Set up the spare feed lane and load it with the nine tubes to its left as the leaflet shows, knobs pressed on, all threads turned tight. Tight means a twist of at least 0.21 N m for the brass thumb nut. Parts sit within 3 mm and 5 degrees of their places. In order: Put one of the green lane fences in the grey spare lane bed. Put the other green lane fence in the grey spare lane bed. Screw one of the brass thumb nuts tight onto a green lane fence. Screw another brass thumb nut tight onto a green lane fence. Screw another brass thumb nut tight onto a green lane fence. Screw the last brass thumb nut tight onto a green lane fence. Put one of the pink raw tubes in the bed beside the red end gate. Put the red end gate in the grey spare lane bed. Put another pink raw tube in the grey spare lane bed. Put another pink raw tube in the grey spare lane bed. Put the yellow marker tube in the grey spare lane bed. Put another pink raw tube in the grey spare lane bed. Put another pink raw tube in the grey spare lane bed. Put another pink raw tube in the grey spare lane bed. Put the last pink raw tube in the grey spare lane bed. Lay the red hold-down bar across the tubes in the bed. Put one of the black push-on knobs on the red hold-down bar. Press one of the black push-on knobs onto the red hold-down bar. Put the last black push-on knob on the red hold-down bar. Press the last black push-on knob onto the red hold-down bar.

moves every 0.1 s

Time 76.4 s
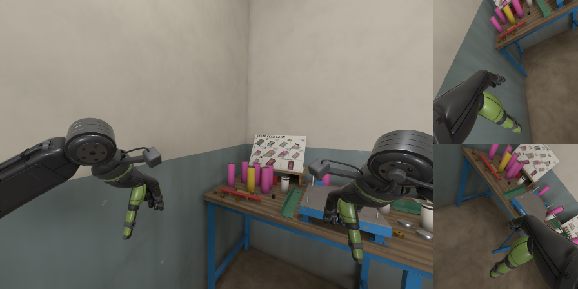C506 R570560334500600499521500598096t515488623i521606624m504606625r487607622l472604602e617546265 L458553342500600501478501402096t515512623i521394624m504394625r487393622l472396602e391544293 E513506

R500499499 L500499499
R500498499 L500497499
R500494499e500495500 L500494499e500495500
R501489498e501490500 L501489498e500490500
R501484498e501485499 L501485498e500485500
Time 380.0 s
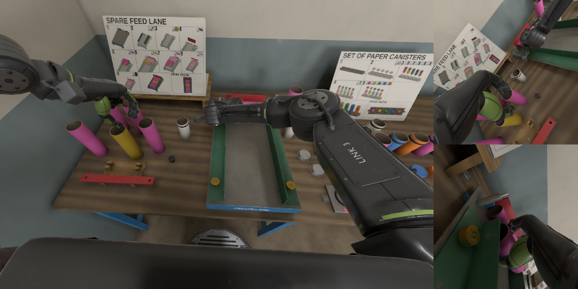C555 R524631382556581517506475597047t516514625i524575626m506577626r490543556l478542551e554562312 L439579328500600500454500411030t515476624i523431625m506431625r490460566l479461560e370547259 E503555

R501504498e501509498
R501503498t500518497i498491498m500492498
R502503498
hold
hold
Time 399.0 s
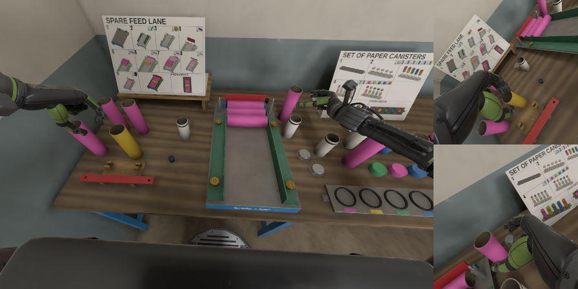C555 R597612388441550564574501567082t515498624i524595625m506595625r490540565l479539559e625568269 L418578322500600500453500412030t515476624i523431625m506431625r490460566l479461560e367550238 E503555

R495502504t500505500i500495500m501495500
R490507510
R487509513t500505500i500495500m500495500
R488509513t499505500i500495500m500495500
R487510513t499505500i500495500m500495500
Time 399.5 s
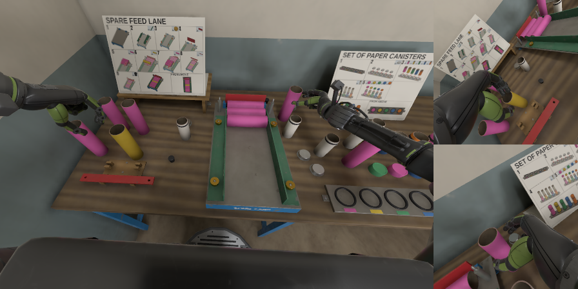C555 R591616394441550564574501568067t515505624i524587625m506588625r490540565l479539559e621571275 L418578322500600500453500412030t515476624i523431625m506431625r490460566l479461560e367550238 E503555

R487510512t500505500i500495500m500495500
R488508512t500504500i500495500m500495500
R491506510t500504500i500495500m500495500
R495504505t500504500i500495500m500495500
Rt500504500i500495500m500495500
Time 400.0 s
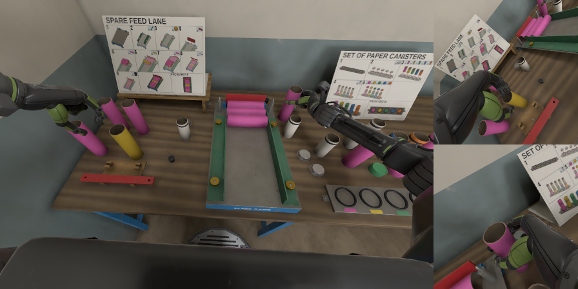C555 R586620399441550564574501568053t515512624i524580625m506580625r490540565l479539559e615576280 L418578321500600500453500412030t515476624i523431625m506431625r490460566l479461560e367550238 E503555

Rt500504500i500495500m500495500
Rt500499500i500495500m500501500
R500499499i500498500m500501500
Rt501507500i500498500m500497500
Rt501515498i499496499m500493498r500501498l500500498
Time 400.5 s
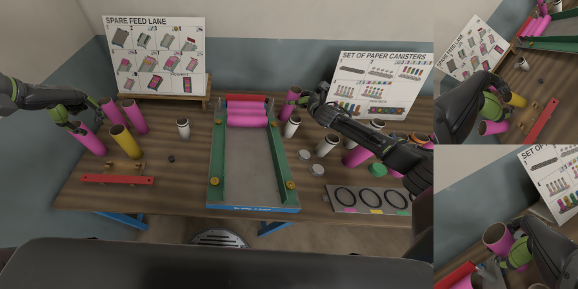C555 R586620399441550564574501567051t515512625i524576626m506579625r490540565l479539559e615576281 L418578322500600500453500412030t515476624i523431625m506431625r490460566l479461560e367550238 E503555

Rt501520497i499493499m500491498r500500497l501500497
R500497499500499499500t501517498i499492499r500500497
R500486499500499498500t501517497i499490498m500490498r500500497l501501498e504483502
R499474499499499496500r500500497l500500498e506473505
R493466500496497491500r500500497l500500498e505465507
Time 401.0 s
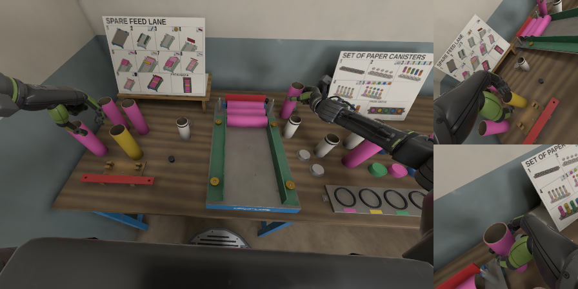C555 R586614399443554562573498569047t515514624i524575625m507577625r490540561l479540555e617570281 L418579321500600500453500412030t515476624i523431625m506431625r490460566l479461560e367550238 E503555

R487466499494494487500e502461510
R483469499494493485500t501518497i499492499r500501497l500501498e498460512
R480475499494493484500
R477479498493493484500
R476481496493493485500m499491498r499501499l500501498
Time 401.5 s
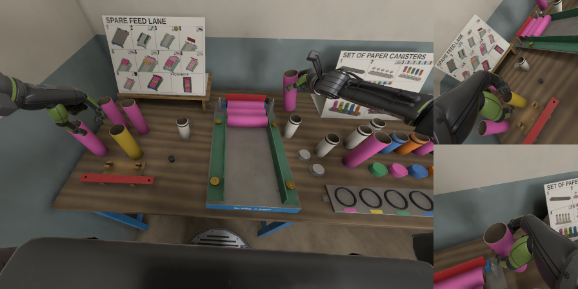C555 R576600398455575548561487578047t515514624i524575625m507577625r490541557l479541553e615551287 L418578321500600500453500412030t515476624i523431625m506431625r490460566l479461560e367550238 E503555

R476484494493493485500
R476487492494493484500
R475490490494493484500r500501499
R477492487494494484500e486479510
R478494484494494485500
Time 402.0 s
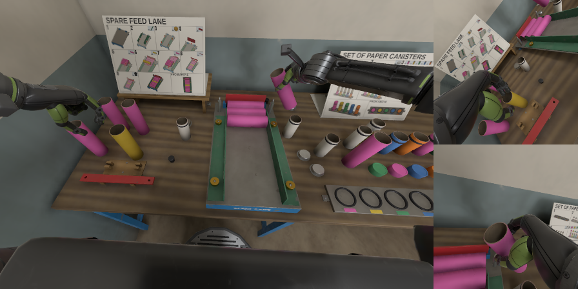C555 R565596393472590535547481586047t515514624i523575625m506577625r490542556l478541551e609540293 L418578321500600500453500412030t515476624i523431625m506431625r490460566l479461560e368550238 E503555

R478496481494494484500
R477499478494494484500
R477500476494495484500
R476503474494495484500
R473504472495495483500e477486512
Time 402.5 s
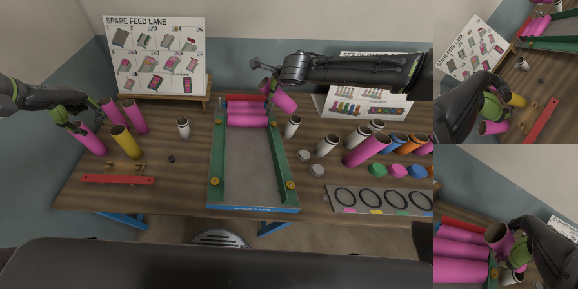C555 R551597379501597522530479593047t515514624i523575625m506577625r490542556l478541551e602533297 L418579321500600500453500412030t515476624i523431625m506431625r490460566l479461560e368550238 E503555

R470505471495496483500t500518498r500501500
R467506472495496483500
R464509472495497483500
R463510473496497483500e453495519
R464514475496497483500e450501518
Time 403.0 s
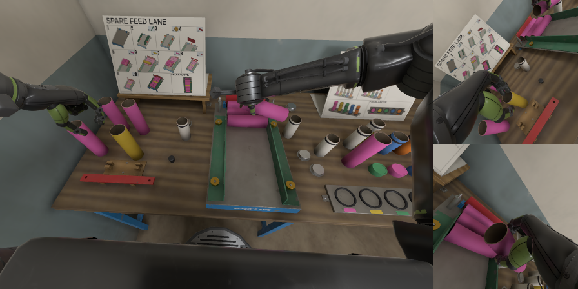C555 R534602364531594516517478596047t515514624i523575625m506577625r490543556l478541551e583528306 L418579322500600500453500412030t515476624i523431625m506431625r490460566l479461560e368550238 E503555

R468518478495496482500e455517517
R474526481495496483500e464532515
R481530486495496485500e466535512
R490529491496497489500e475525507
R496524494498498493500
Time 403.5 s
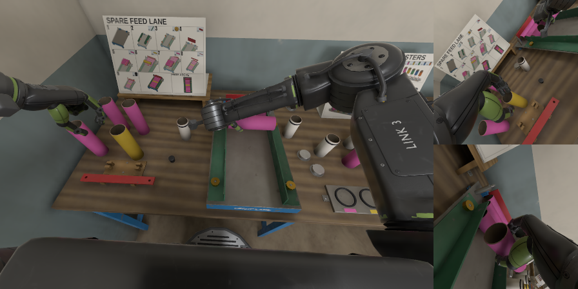C555 R524615357553584511506483598047t515514624i523575625m506577625r490543556l478541551e564540312 L418579321500600500453500412030t515476624i523431625m506431625r490460566l479461560e368550238 E503555

R500513497
R501503498
hold
R501499499
Rt499518497
R500499499502501500500
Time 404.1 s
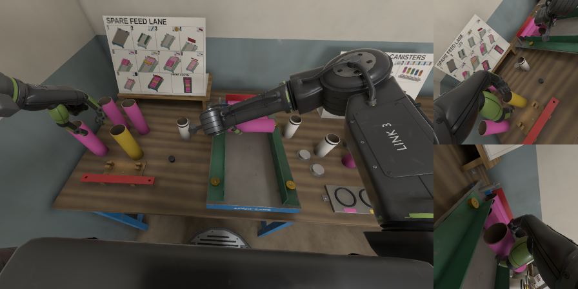C555 R524618356556582511505483598047t515514624i523575625m506577625r490543556l478541551e562543313 L418579321500600500453500412030t515476624i523431625m506431625r490460566l479461560e368550238 E503555

R500498499505501500500
R500498499506501500500
R501499499506501500500
R501501499
R501503499
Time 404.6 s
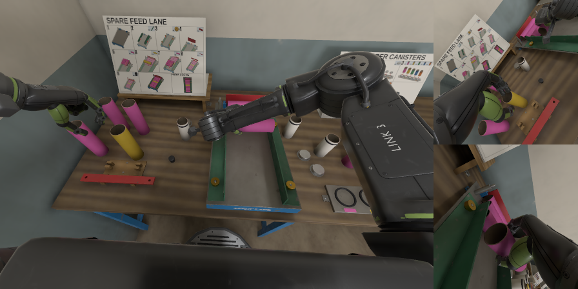C555 R523618357556581517506475597047t513514624i523575625m506577625r490543556l478541551e560544313 L418579321500600500453500412030t515476624i523431625m506431625r490460566l479461560e368550238 E503555

R501505499
R501505499
R501504499
R501504498
R501505498t502518497
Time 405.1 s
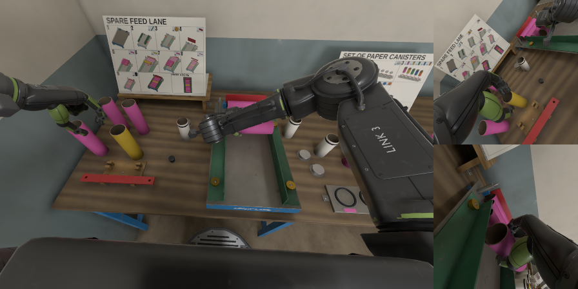C555 R523622357556581517506475597047t513514624i523575625m506577625r490543556l478541551e560546313 L418579321500600500453500412030t515476624i523431625m506431625r490460566l479461560e368550238 E503555

R501505499e503509500
R501504499500500501500e503512501
R502504498e502509500
R501504499e499506500
R501506498
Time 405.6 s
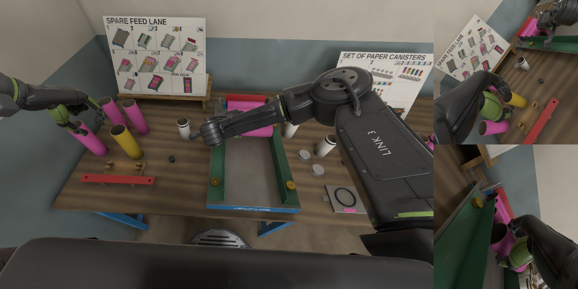C555 R523625356555582517507475597047t514514624i523575625m506577625r490543556l478541551e561551313 L418579321500600500453500412030t515476624i523431625m506431625r490460566l479461560e368550238 E503555

R501504498
R501504498
R501504499
R501504499
R501505498
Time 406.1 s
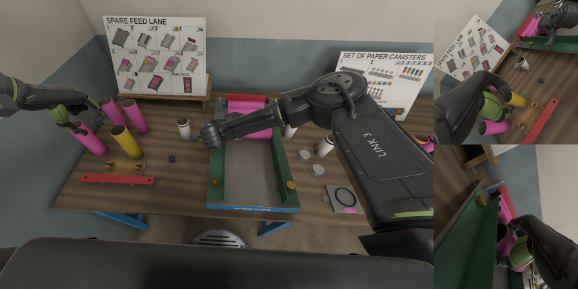C555 R523627356555582517507475597047t514514624i523575625m506577625r490543556l478541551e561553313 L418579321500600500453500412030t515476624i523431625m506431625r490460566l479461560e368550238 E503555

R500505498
R500504498
R501504498
R502503499
R501501499
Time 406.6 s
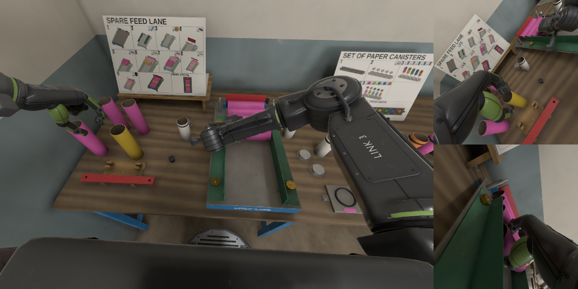C555 R523630356555582517507475597047t514514624i523575625m506577625r490543556l478541551e560555313 L418579321500600500453500412030t515476624i523431625m506431625r490460566l479461560e368550238 E503555

hold
R501499499
hold
hold
hold
R502499498
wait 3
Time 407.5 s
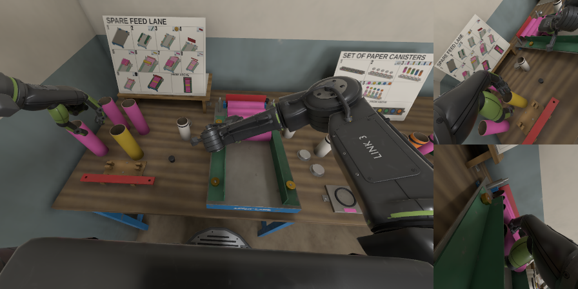C555 R524631355555582517507475597047t514514624i523575625m506577625r490543556l478541551e560555313 L418579321500600500453500412030t515476624i523431625m506431625r490460566l479461560e368550238 E503555

Rt500509499i500496499m500495499 L512499503499500501500t500512500i500487500m500487500
Rt499500500i500499500m500499500 L525499507498500501500t500524500i500475500m500475500
Rt500498500i500502500m500502500 L536499510497500501500t500523500i500477500m500477500
R501497500t500497500i500504500m500504500 L541498512498500502500
R501485501t501491500i500512500m500511500r500499502l500499501 L536498510501500500500
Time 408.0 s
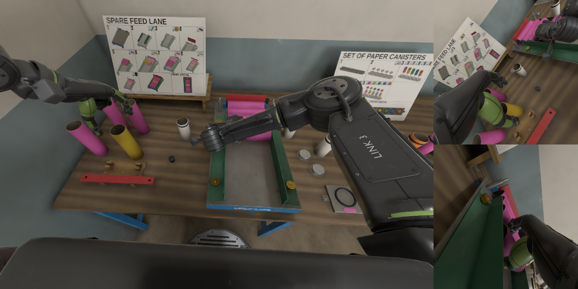C555 R524630356555582517507475597052t514511624i524578625m506580625r490543556l478541551e560555313 L432579326498600497453496412079t515500624i523406625m506405626r490460566l479461560e369548254 E503555

R502470501500500501500t501490500i500512500m500510500r500498504l501497503 L526499506504500498500
R506458497498497504500t500495500i500508500r500499503l501498505e521467498 L514499501
R513454492495492507500r500499506
R525457484493489508500t500501500l500500502
R536464476492488509500r500499505l500500502
